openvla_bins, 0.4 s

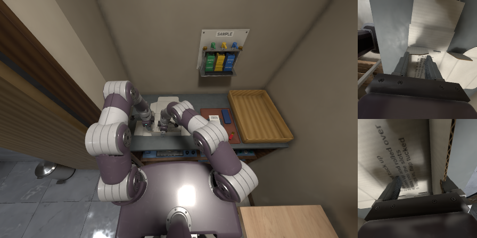R -127 91 948, -21 55 81, -1 83 -56, 88. L -212 53 878, -1 54 84, 2 -84 54, 42. Base. Camera 1708, 0 -55 -83

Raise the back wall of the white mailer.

128 128 129 127 128 128 239 128 65 159 140 128 128 255 128 128 128
